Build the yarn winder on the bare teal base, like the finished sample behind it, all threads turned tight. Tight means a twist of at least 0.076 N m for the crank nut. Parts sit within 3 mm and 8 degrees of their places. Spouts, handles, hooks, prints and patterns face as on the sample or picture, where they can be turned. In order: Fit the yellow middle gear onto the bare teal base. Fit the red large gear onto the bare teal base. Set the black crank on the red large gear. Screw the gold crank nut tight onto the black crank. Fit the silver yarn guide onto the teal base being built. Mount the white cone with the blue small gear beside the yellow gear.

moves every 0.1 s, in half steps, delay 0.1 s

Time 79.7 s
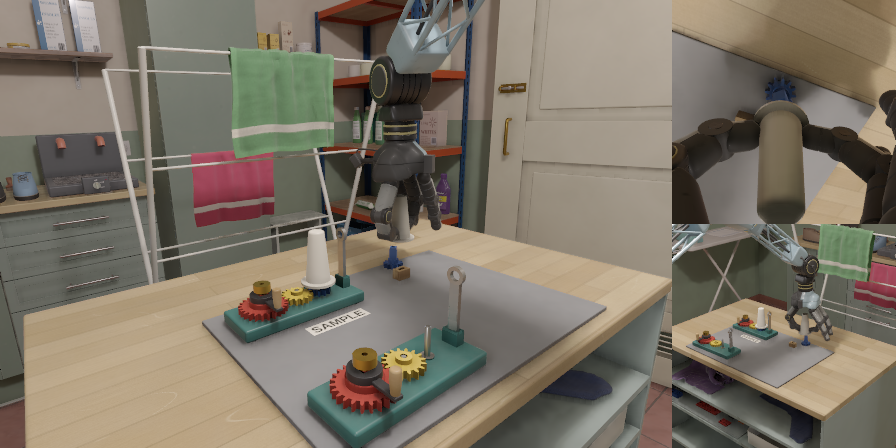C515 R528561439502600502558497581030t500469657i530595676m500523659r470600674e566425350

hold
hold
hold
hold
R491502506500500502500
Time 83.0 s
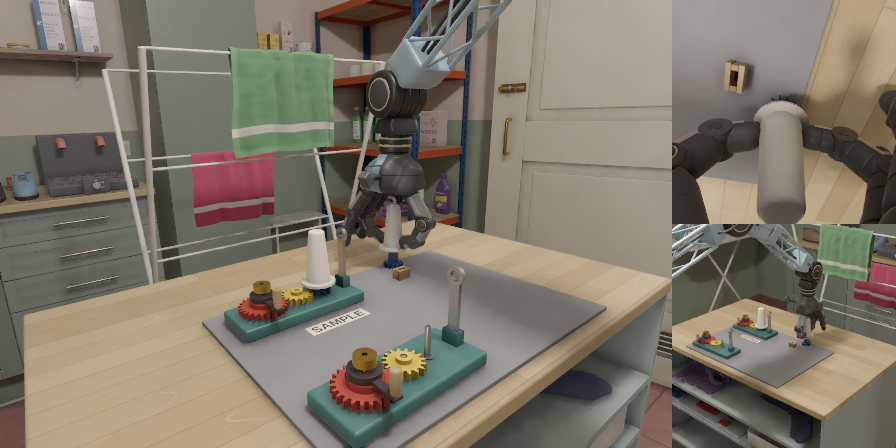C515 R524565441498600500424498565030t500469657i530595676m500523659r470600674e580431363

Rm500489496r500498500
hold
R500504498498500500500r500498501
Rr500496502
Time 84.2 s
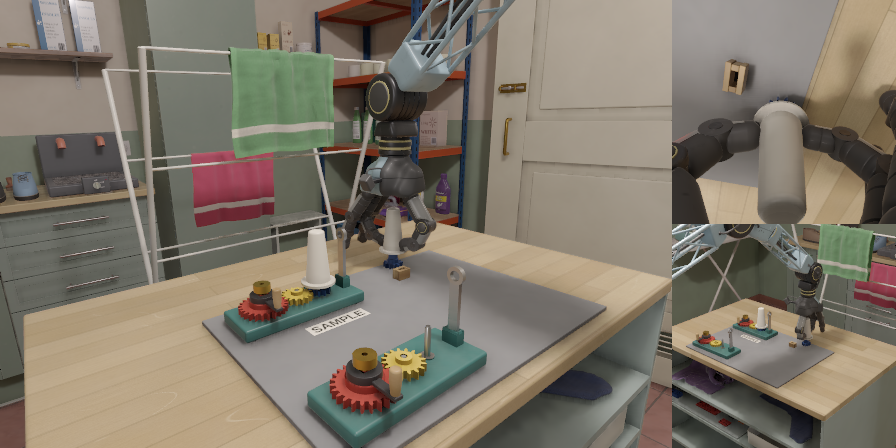C515 R524567441498600500426499568030t500469657i530595676m500523659r470595676e580432363

R500506500500508500500
R500506498500484500500
R500508498500468500500
R502508498500468500500
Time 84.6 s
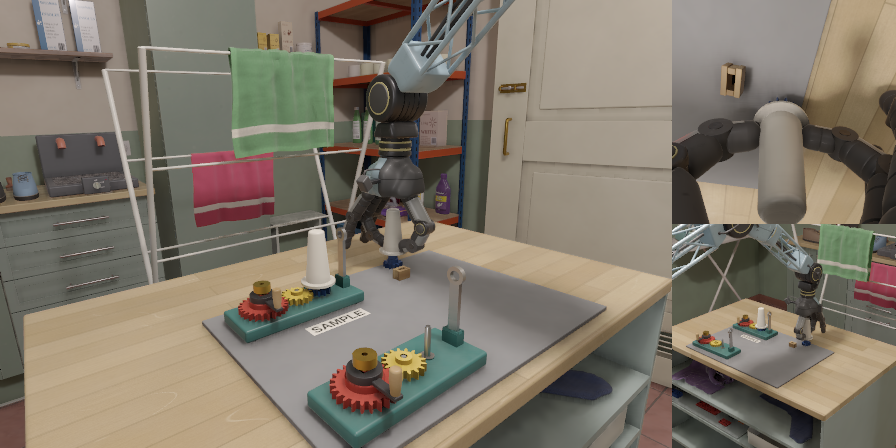C515 R524567441498600500426498568030t500469657i530595676m500523659r470595676e579432363

R500506498500480500500
R502504500500492500500
hold
hold
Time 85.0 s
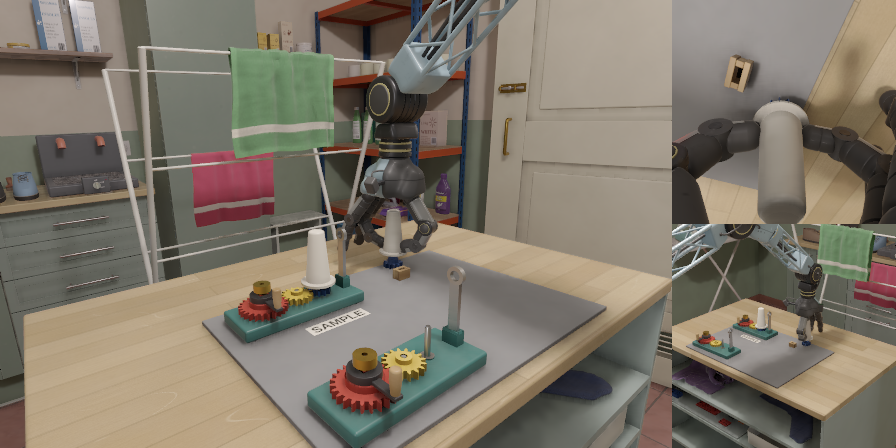C515 R524567441498600500418498558030t500469657i530595676m500523659r470595676e581432364

R500504498
R500506498
R500512498
R500516500
R500518500
R500518498
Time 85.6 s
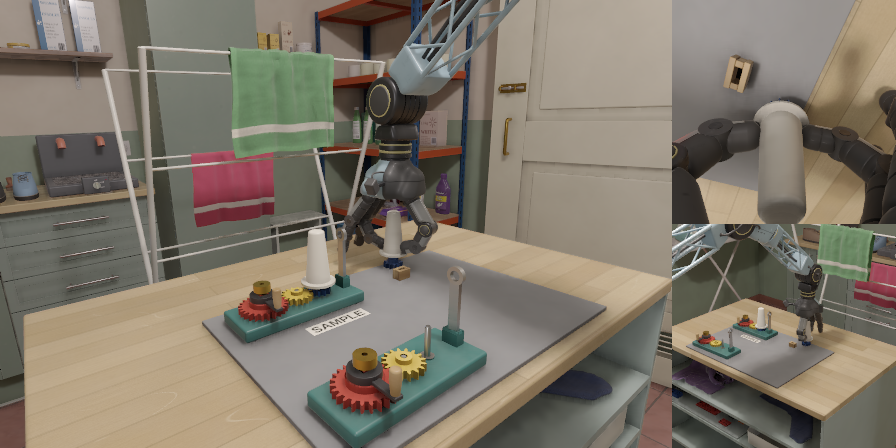C515 R524568441498600500418498558030t500469657i530595676m500523659r470595676e581433364

R500518498
R500518500
R500518500
R502516498
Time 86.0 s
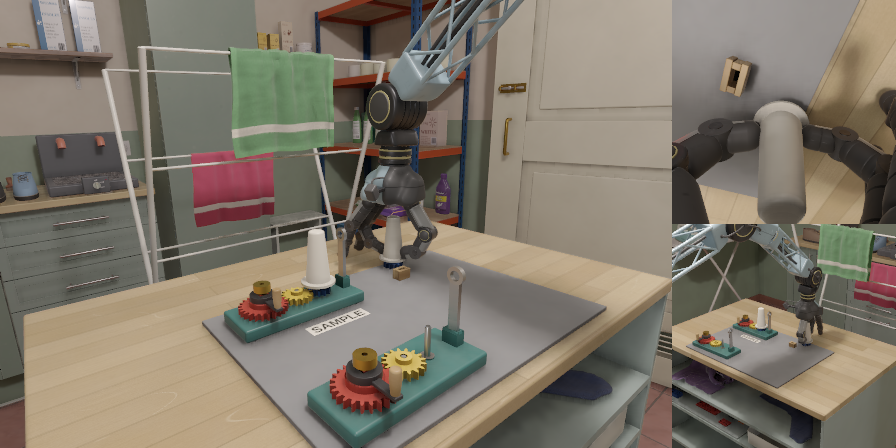C515 R524571441498600500418498558031t500469657i530595676m500523659r470595676e580435365

R502522498
R500524500
R500528500
R500532498
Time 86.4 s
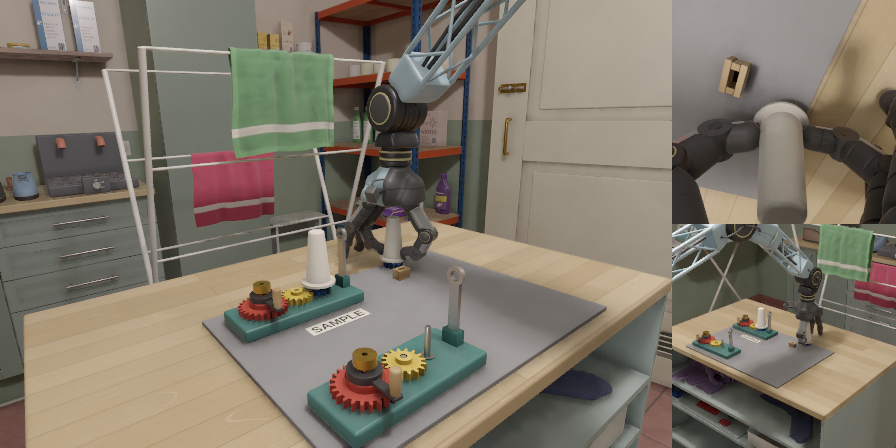C515 R524571441498600500418498558031t500469656i530595676m500524658r470595676e580435365

R502536498498500502500
R502536498
hold
hold
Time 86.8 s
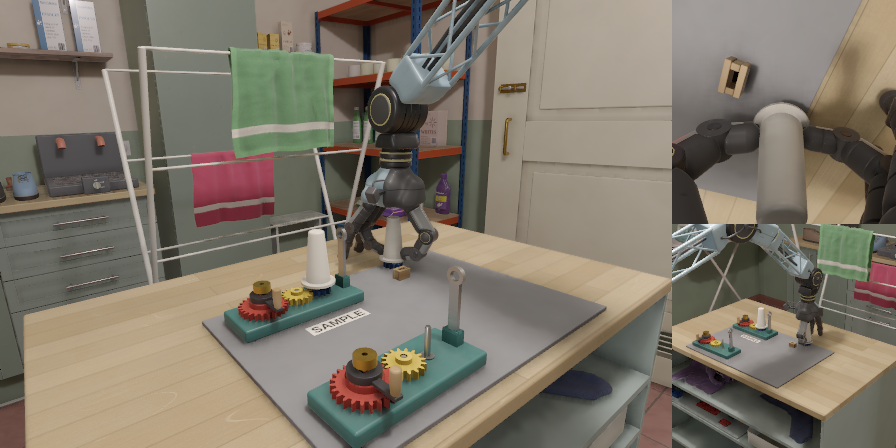C515 R524572441497600500418498558032t500469655i530595676m500524657r470595676e581436365

R500538498
R500542498498502500500
R500544498
hold
hold
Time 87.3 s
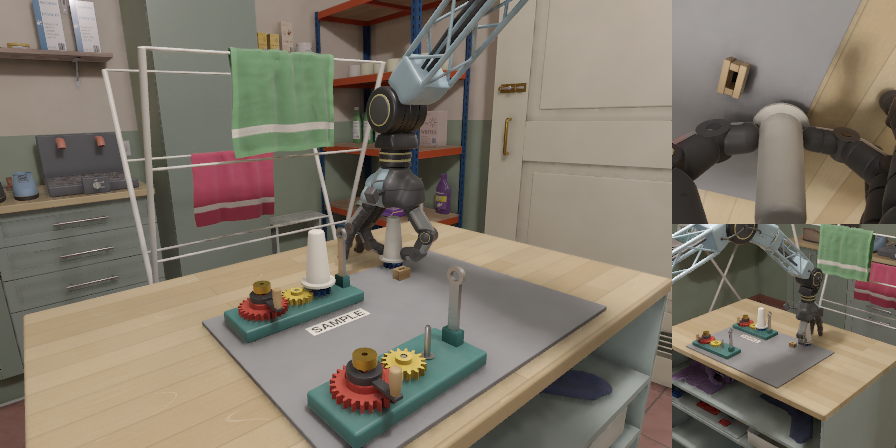C515 R524572441498600499419499558032t500469654i530595676m500524657r470595676e580437365

R502530498
R502516498
R502504498
R502492498
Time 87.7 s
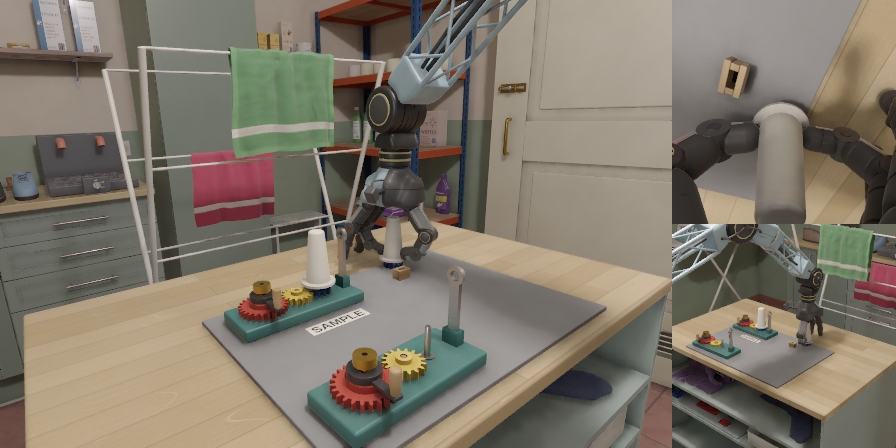C515 R524571441498600499418499558031t500469655i530595676m500524658r470595676e580436365

R500472498m500487496
R501448494
R499422482
R500414464
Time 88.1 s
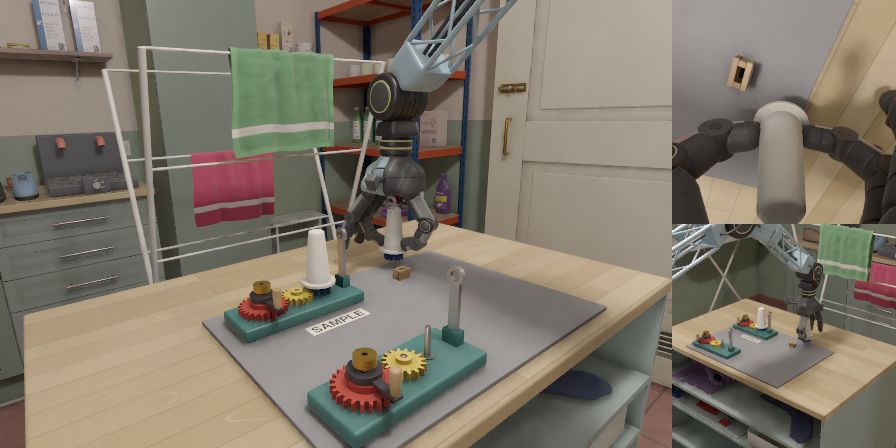C515 R524564441497600499419498558031t500469657i530595676m500523659r470595677e581432364

R498416441498498500500
R498426420
R497436406
R498444400
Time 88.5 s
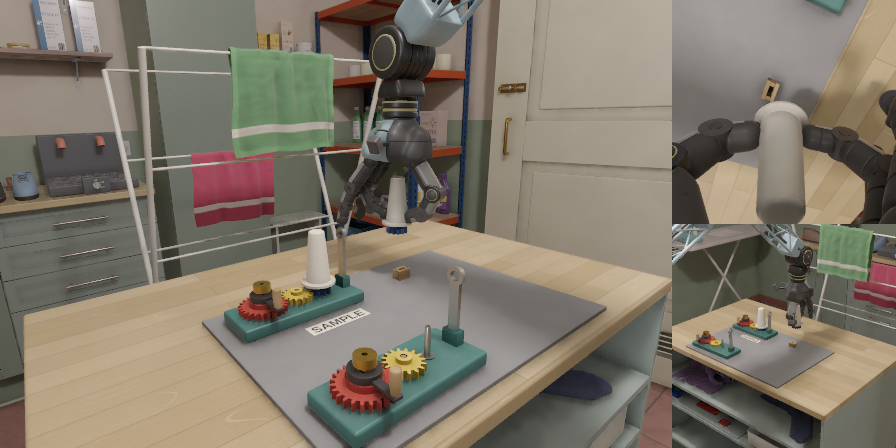C515 R524548428497600499418498557031t500469657i530595676m500523659r470595677e584415355

R498452396500498500500e515424440
R499456394e515430440
R499458394498498500500e513434439
R497460392e509438439
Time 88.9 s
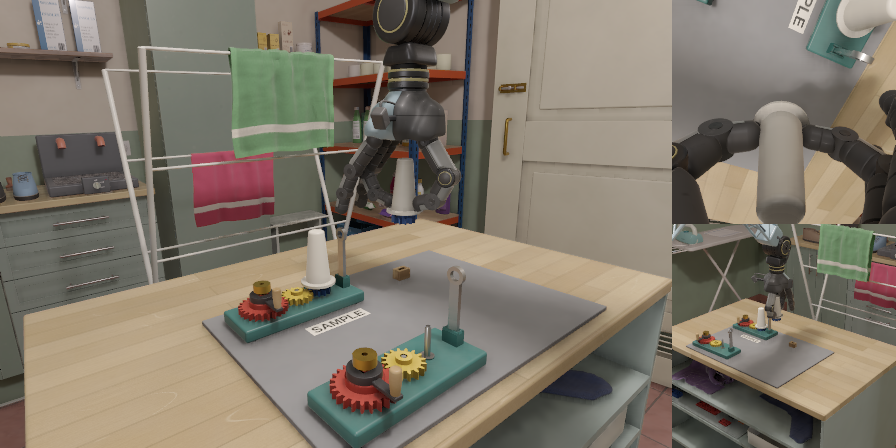C515 R524538407497600499418498557031t500469657i530595676m500523659r470595677e587399342

R497466390498498498500
R497468390498498498500
R495470389
R497474390498498500500
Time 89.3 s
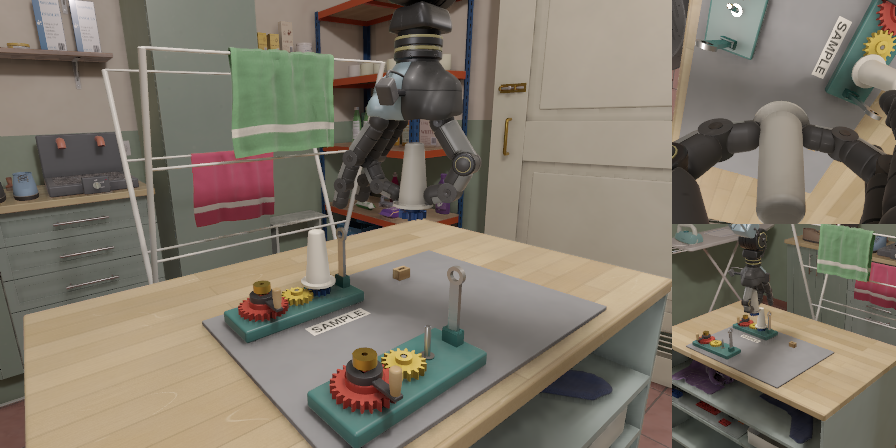C515 R523531385497600499417498556031t500469657i530595676m500523659r470595677e589386329

R497484390
R497498392498498500500
R498532408
R498566431
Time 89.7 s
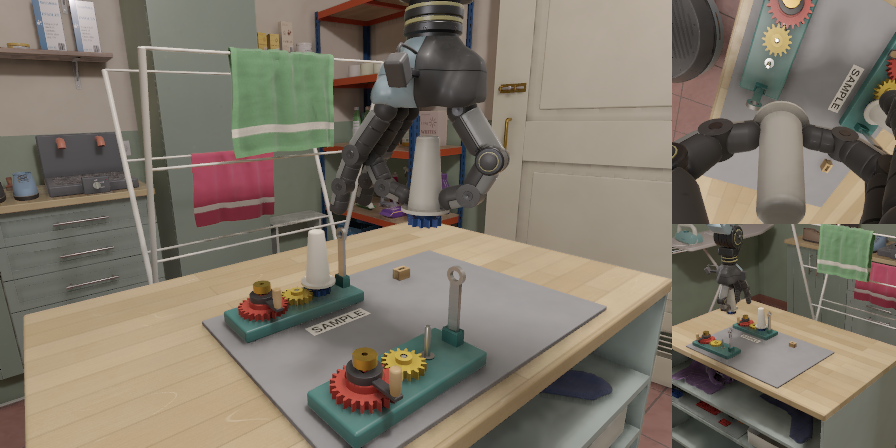C515 R523529363497600499416498555031t500469657i530595676m500523659r470595677e590378316

R499592461
R499598484
R501588496498498500500
R500568500
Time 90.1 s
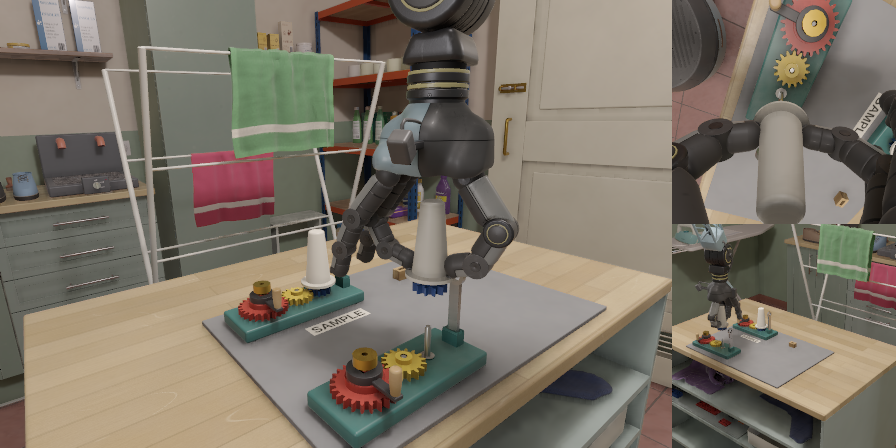C515 R523547355498600498416499555031t500469657i530595676m500523659r470595677e583383318

R500538500
R502514500
R502500500
hold
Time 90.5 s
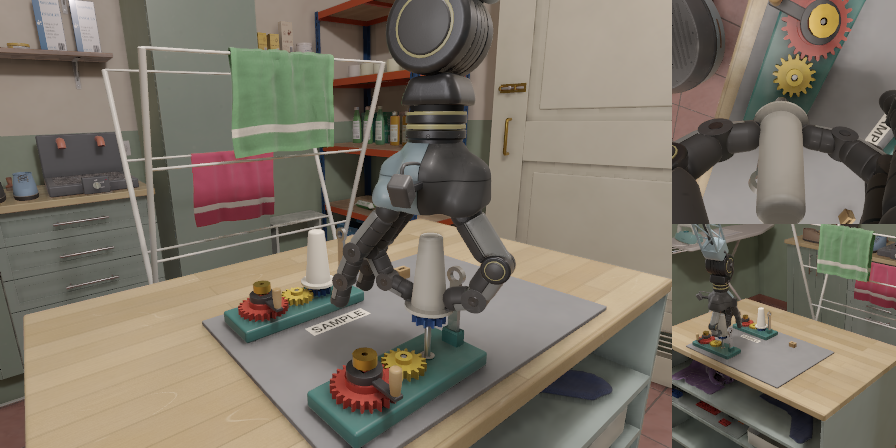C515 R523554355498600498416499554031t500469657i530595676m500523659r470595677e578388323

hold
R498502500
R498504500
R498508500
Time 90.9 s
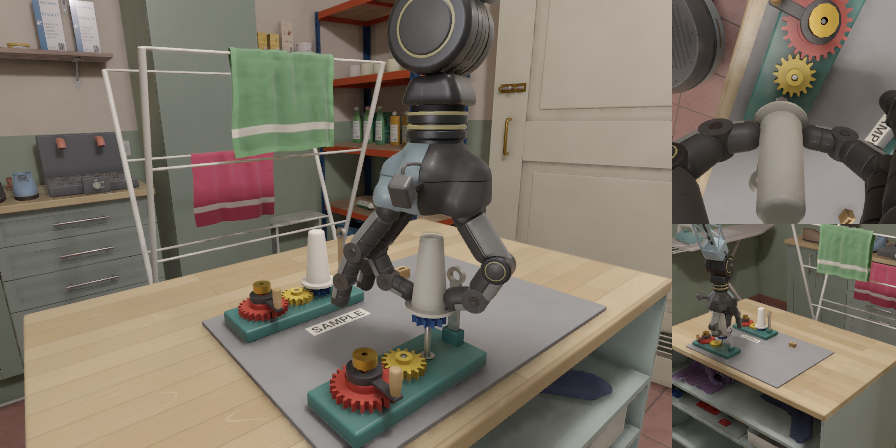C515 R523554355498600498416499554031t500469657i530595676m500523659r470595677e578388323

R500510500
R500512500
R500512500
R500510500
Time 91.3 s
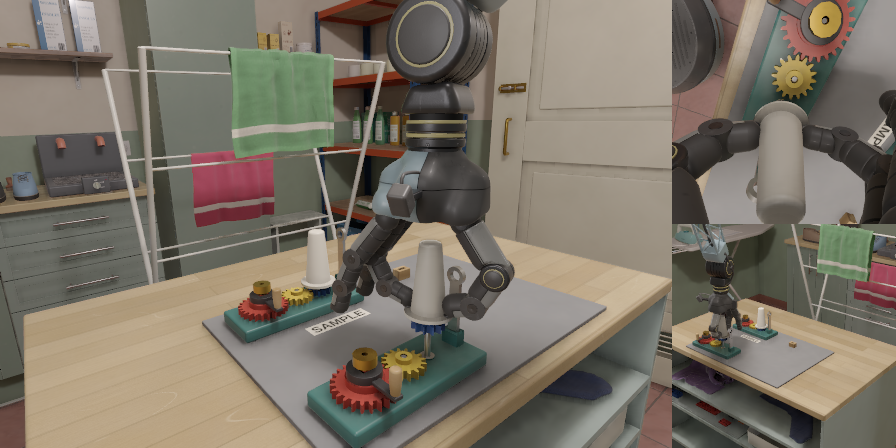C515 R522556355498600498416499554031t500469657i530595676m500523659r470595677e577389323

R500510500502498500500
R500510500
R500510500
R500510500
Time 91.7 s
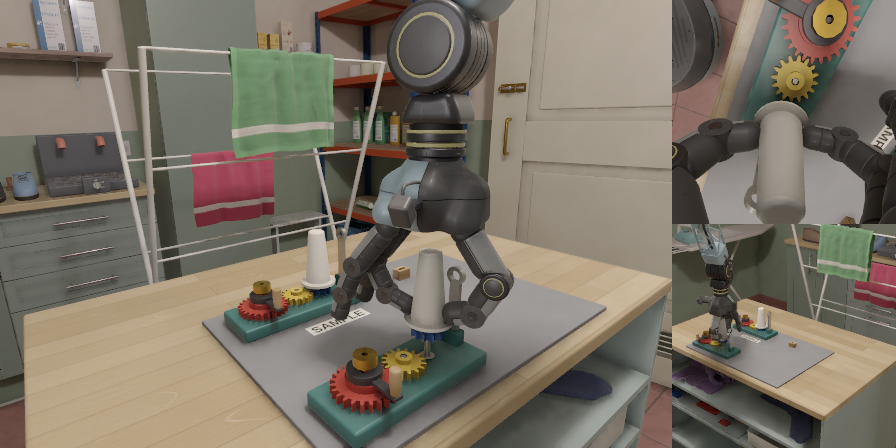C515 R522559355498600498415499553031t500469657i530595676m500523659r470595677e576390324

R500510500
R500512500
R500512500
R500510500
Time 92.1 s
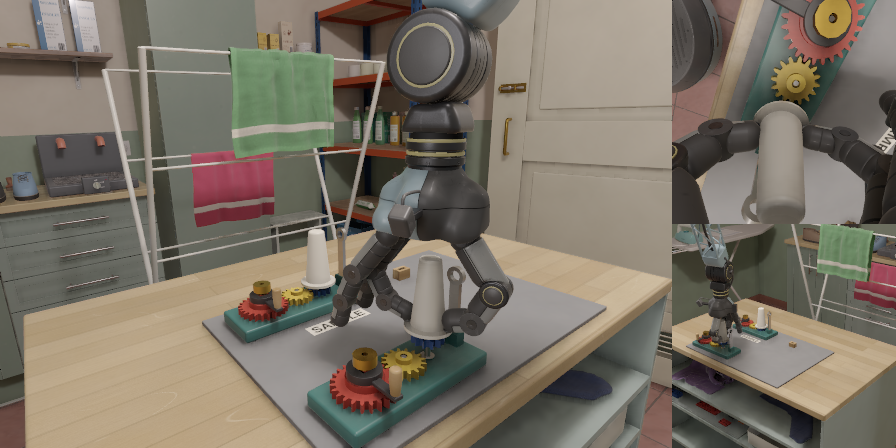C515 R523561355498600498415499553031t500469657i530595676m500523659r470595677e574392325

R500510500
R500510500
R500510500
R500510500
